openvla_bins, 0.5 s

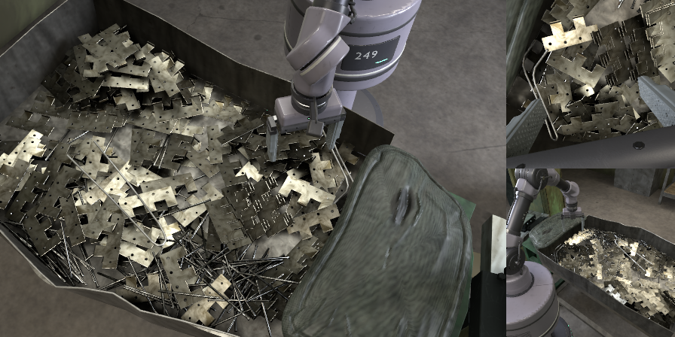R 96 -42 974, -1 52 85, -97 21 -14, 110. Camera 1042, 1 -52 -86

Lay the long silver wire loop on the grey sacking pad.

81 126 138 118 114 119 199
